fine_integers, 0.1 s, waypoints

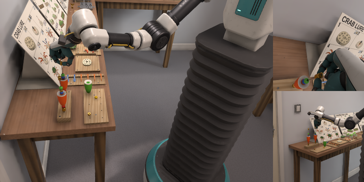R 561 -455 180, -1 0 -100, 36 -93 0, 0, tips 18 35 106, 19 55 107, 7 44 70, -10 40 62, -21 39 56. Base. Camera 949 247 691, -61 -49 -62, -69 72 10
56145,-45519,18038,-30866,-5677,131,0,1780,3493,10574,1875,5535,10719,663,4384,7029,-979,3997,6177,-2067,3941,5623,0,0,0

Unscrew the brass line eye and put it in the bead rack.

56390,-45755,18065,-26971,-16007,56,86,1875,4191,10292,1972,4994,10484,665,4387,6623,-975,4102,5772,-2073,3996,5303,45,43,1
